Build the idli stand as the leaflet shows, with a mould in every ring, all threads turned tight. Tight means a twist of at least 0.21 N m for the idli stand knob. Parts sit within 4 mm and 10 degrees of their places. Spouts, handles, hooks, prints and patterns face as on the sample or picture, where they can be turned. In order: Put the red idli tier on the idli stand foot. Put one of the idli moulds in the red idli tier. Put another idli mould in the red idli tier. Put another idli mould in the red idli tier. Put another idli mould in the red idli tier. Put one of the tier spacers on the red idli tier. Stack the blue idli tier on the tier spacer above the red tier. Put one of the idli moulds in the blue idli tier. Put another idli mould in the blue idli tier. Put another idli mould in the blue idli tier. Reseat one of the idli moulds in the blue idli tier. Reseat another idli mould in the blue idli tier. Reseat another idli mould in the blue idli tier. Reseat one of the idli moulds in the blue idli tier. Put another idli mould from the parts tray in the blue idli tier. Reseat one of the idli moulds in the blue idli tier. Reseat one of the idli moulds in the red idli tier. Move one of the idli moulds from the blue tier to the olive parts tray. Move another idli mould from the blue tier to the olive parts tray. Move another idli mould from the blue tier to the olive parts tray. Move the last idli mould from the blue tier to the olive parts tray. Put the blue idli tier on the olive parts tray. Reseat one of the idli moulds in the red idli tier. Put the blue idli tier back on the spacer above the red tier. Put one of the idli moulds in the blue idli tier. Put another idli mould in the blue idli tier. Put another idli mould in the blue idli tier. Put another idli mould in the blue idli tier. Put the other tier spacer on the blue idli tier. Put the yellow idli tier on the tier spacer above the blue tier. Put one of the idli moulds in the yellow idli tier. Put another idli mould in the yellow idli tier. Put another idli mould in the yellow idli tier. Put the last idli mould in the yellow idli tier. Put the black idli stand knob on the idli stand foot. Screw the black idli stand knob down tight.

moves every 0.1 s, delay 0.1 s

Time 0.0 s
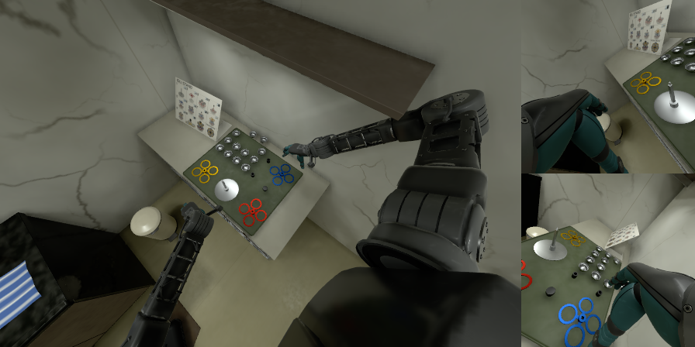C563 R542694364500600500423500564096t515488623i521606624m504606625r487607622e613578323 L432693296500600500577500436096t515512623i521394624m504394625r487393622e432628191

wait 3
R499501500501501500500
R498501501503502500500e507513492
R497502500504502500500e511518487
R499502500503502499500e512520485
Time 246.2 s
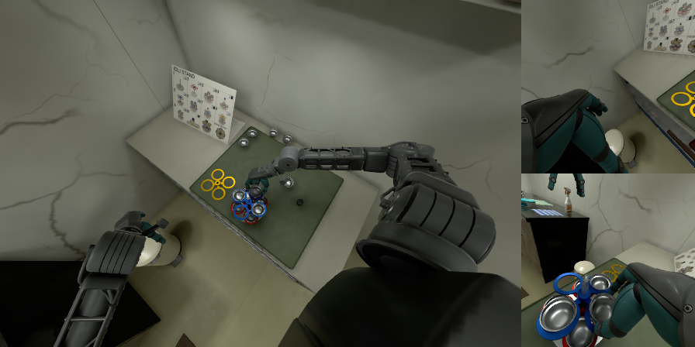C563 R495679322490594467403498524032t515514624i515578625m507545563r490542556e609609318 L413641276500600500577500437096t515512623i521394624m504394625r487393622e414610171

R500509499t501513498i502488498
R500505500t500505500i500496500
R500503500t500499500i500501500
Rt500497500i500503500
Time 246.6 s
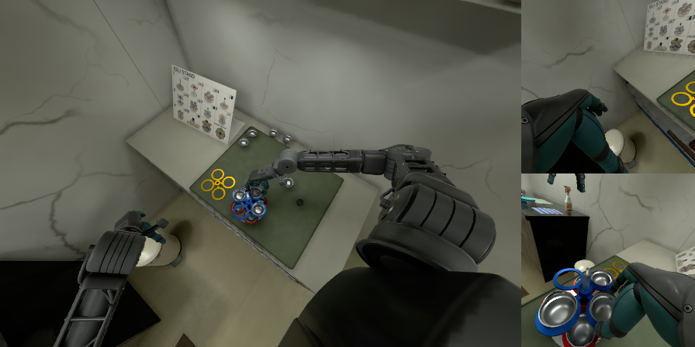C563 R495682322490594467403498524034t515513625i515579625m507545563r490542556e608611316 L413641276500600500577500437096t515512623i521394624m504394625r487393622e414610171

R500500500t500495500i500505500
Rt500495500i500505500m500499505r500499504
Rt500497500m500500506r500498506
Rm500500506r500498507
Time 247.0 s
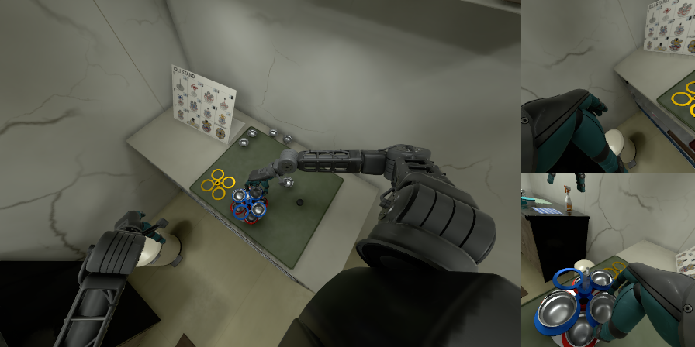C563 R495682322490594467403498524041t515508625i515584625m507544566r490542558e608611316 L413641276500600500577500437096t515512623i521394624m504394625r487393622e414610171

R501497501501501500500t500499500i500502500m500500506r500499505
R502491503502503499500m500499505r500500504
R506489506503506498500
R511491509504508497500
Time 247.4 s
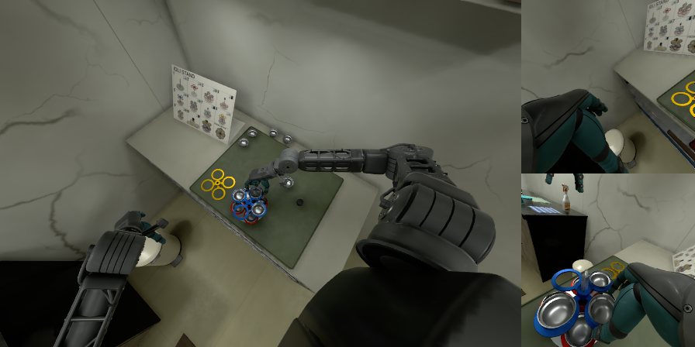C563 R496680323490595469404499526043t515507625i514586625m507543573r490540565e609610317 L413641276500600500577500437096t515512623i521394624m504394625r487393622e414610171

R518497509505511496500
R523501510507514495500
R526505510508516494500
R526506511509517494500
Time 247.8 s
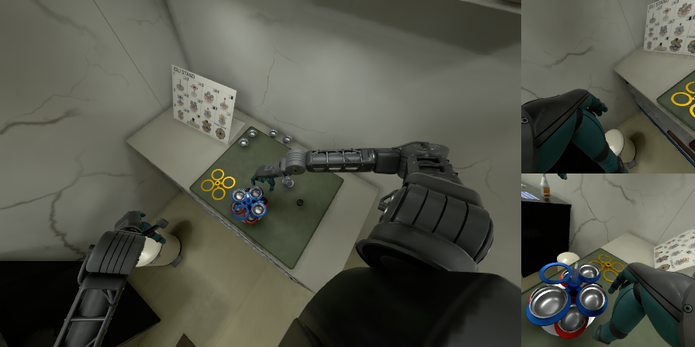C563 R503679327491597478409501542043t515507625i514586625m507543574r490540566e614605315 L413641276500600501577500437096t515512623i521394624m504394625r487393622e414610171

R526507511509517494500
R527508511509517494500
R529509512509517494500
R532511513509517494500
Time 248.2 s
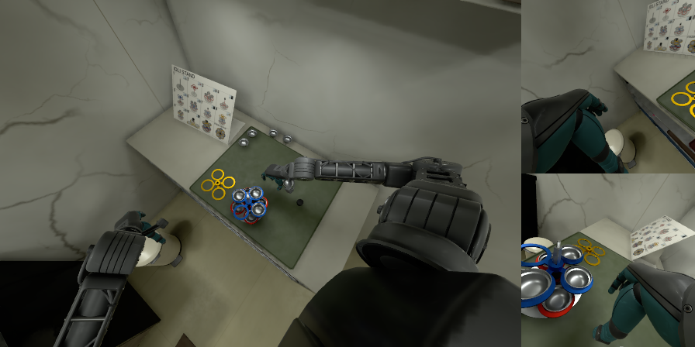C563 R514682332495600492422502562043t515507625i514586625m507543574r490540566e621609304 L413641276500600501577500437096t515512623i521394624m504394625r487393622e414610171

R535513515507514495500
R538515517
R536516516
R527514513
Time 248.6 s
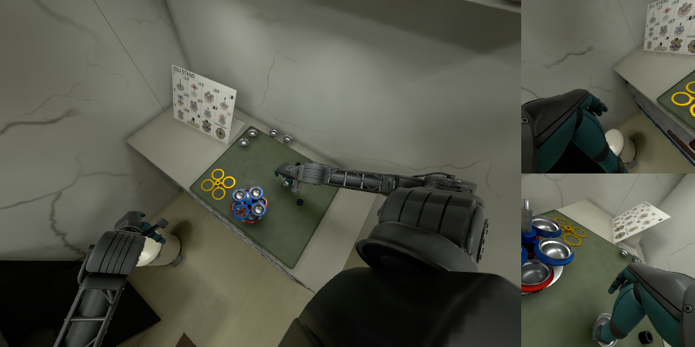C563 R528687339500600500432500574043t515507625i514586625m507543574r490540566e626611292 L413641276500600500577500437096t515512623i521394624m504394625r487393622e414609171

R516511507
hold
hold
hold
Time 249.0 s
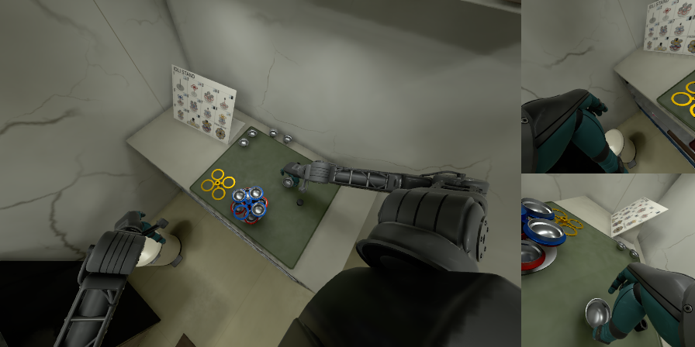C563 R534691341500600500432500574043t515507625i514586625m507543574r490540566e629608292 L413641276500600500577500437096t515512623i521394624m504394625r487393622e414610171

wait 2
R500508501501500501500
R501514501
R501518501501500501500
R500515500t500504500i500495500
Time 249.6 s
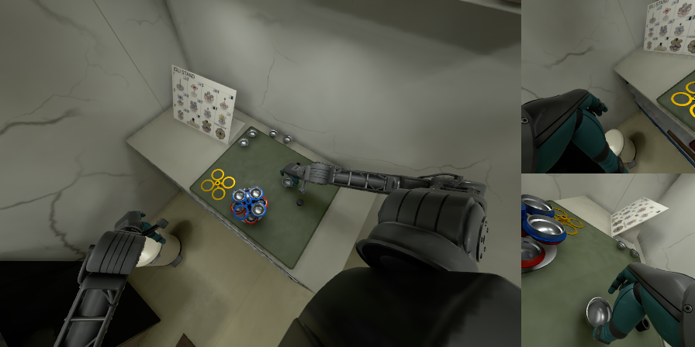C563 R534694341499600500432499574043t515507625i514586625m507543574r490540566e628609290 L413641276500600500577500437096t515512623i521394624m504394625r487393622e414610171

R500511500
R500507500t500504500i500495500
Rt500503500i500495500
Rt500503500i500495500
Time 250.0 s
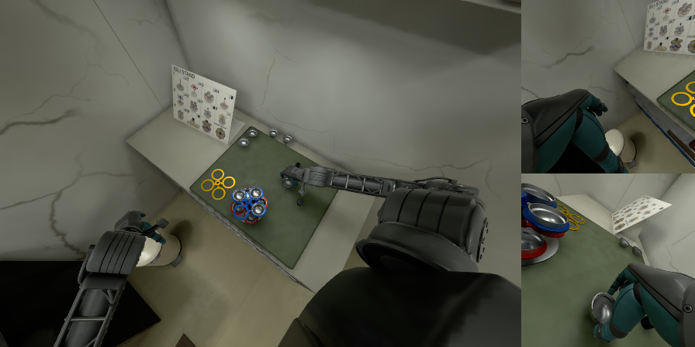C563 R534698342499600501432498573037t515510625i515582625m507543574r490540566e626612289 L413641276500600500577500437096t515512623i521394624m504394625r487393622e414610171

Rt500503500i500495500
R500499500t501500500i501499500
R500493500t501506500i501494500m500500499r500500499
R499486499t501513499i502488499m500500497r500500497
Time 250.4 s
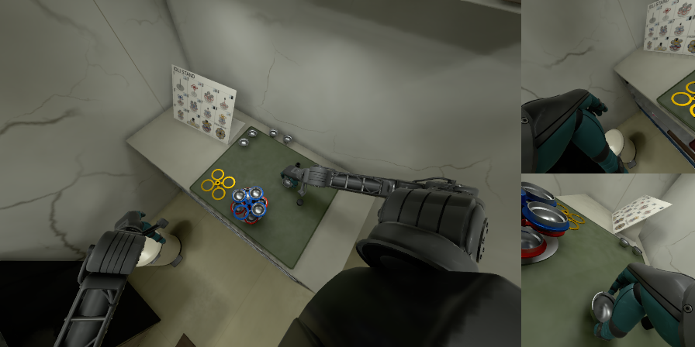C563 R534699342499600501432498573034t515511625i515578625m507543574r490540566e626612289 L413641276500600500577500437096t515512623i521394624m504394625r487393622e414610171

R496479495t500516498i501485498
R492476490500498500500m500500497r500500497
R485474484500497500500t500517498i501483497m500500497r500500497
R479473478500496500500t501517498m500500497e500498504
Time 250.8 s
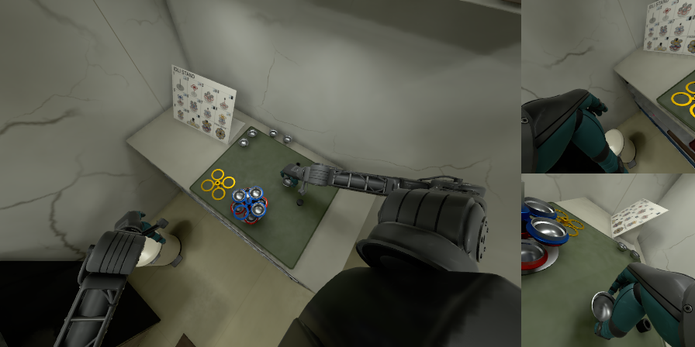C563 R533691340499600501432498573032t515513624i515577625m507543571r490540563e628609289 L413641276500600500577500437096t515512623i521394624m504394625r487393622e414610171

R472473470500495500500i502483497m500500497r500501497e497503504
R467473465500494500500m500500497r500501497e493508506
R464474462500493500500
R464475461500492500500m500500497r500501497
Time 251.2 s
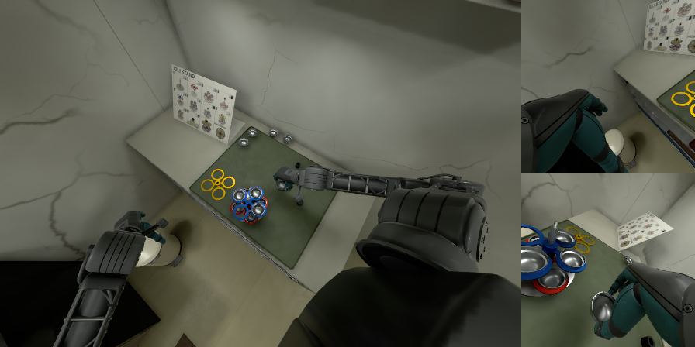C563 R523680329499600501427498568032t515513625i515577625m507543567r490541559e627610291 L413640276500600500577500437096t515512623i521394624m504394625r487393622e414609171

R464475461500492500500
R463475462500492500500
R461475464499492500500m500501499r500501499
R461476467499492500500
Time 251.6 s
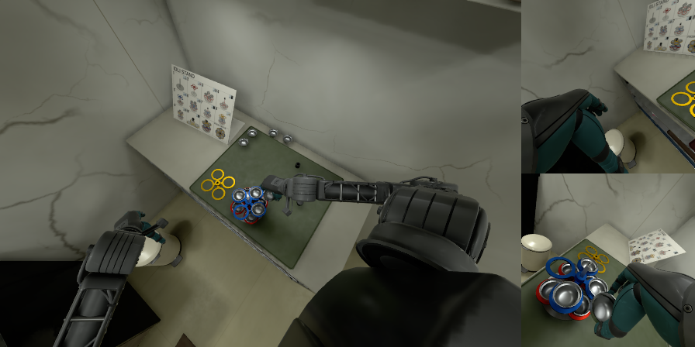C563 R508670313499600502420498560032t515513625i515577625m507543564r490542556e620618293 L413640276500600500577500437096t515512623i521394624m504394625r487393622e414609171

R462478473500492500500
R464481479500493500500
R467485487500495500500
R469489493499496500500
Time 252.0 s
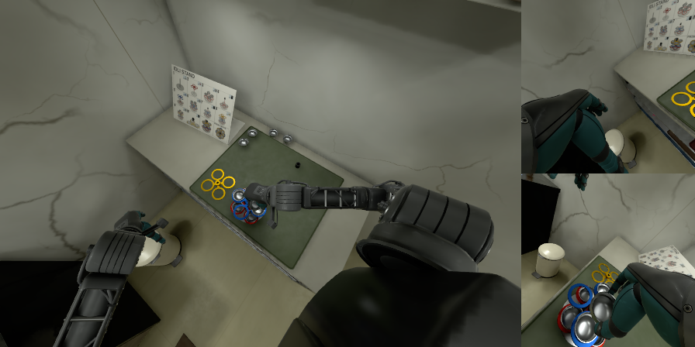C563 R493661302499600502414498551032t515513625i515577625m507544563r490543556e604630295 L413640276500600500577500437096t515512623i521394624m504394625r487393622e414609171

R474499497499496500500
R479508498
R485521499500497501500
R489529499500496501500
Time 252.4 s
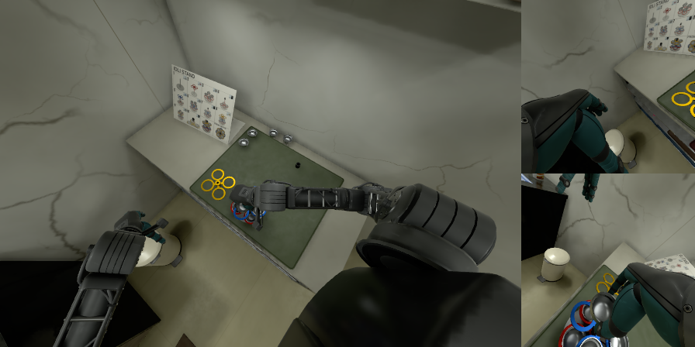C563 R482660300499600501412499547032t515513625i515577625m507544563r490543556e592636296 L413640276500600500577500437096t515512623i521394624m504394625r487393622e414609171

R494535500500496500500
R497534500500497500500
R499523500
hold
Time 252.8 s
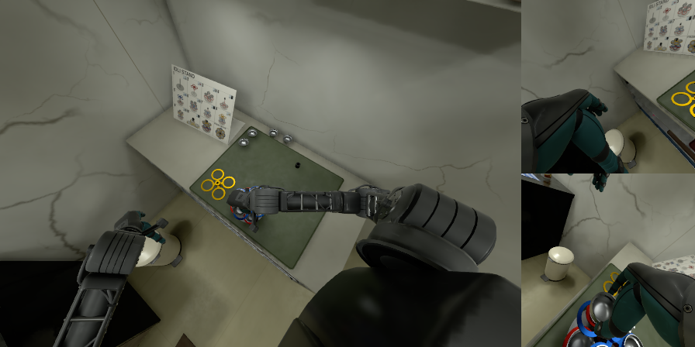C563 R479673300499600501410499543032t515513625i515577625m507544563r490543556e592637295 L413640276500600500577500437096t515512623i521394624m504394625r487393622e414609171

hold
R500500500
R500500500
R500505500
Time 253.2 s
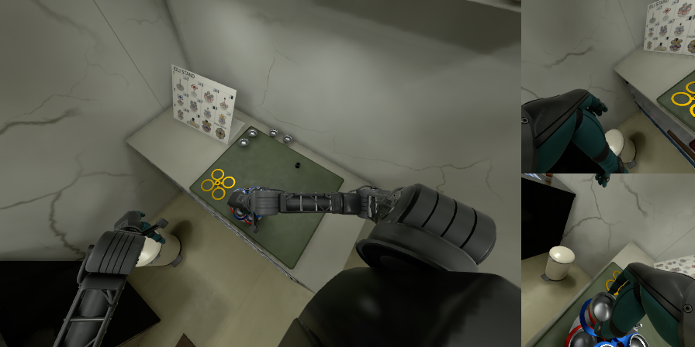C563 R479675300498600501409498542032t515513625i515577625m507544563r490543556e592637294 L413640276500600500577500437096t515512623i521394624m504394625r487393622e414609171

R501512500
R501517500
R501517500
R500512500t500509499i501491499
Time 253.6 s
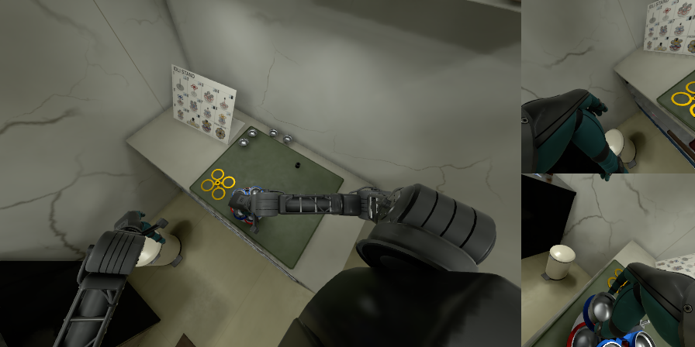C563 R479680300498600501409498542032t515513625i515577625m507544563r490543556e593637293 L413640276500600500577500437096t515512623i521394624m504394625r487393622e414609171

Rt499500500i500499500
R500502500t500498500i500502500
Rt500496500i500504500
Rt501495500i500508500m500499503r500499502
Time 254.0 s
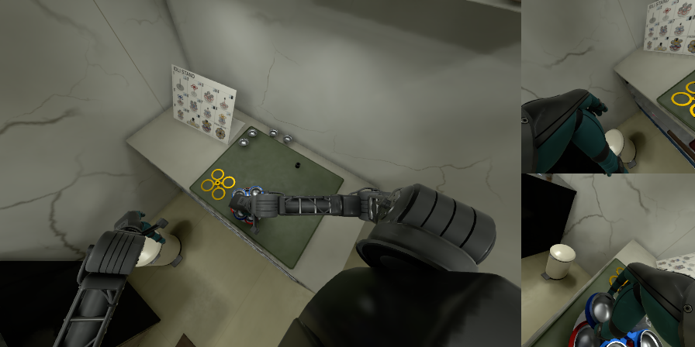C563 R479682300498600501409498542035t514511625i515579626m507544563r490543556e593637293 L413640276500600500577500437096t515512623i521394624m504394625r487393622e414609171

Rt501495500m500500506r500498506
Rt501496500i501504500m500500506r500497507
Rt500499500m500500506r500498506
Rt500494500i500507500m500500505r500499504
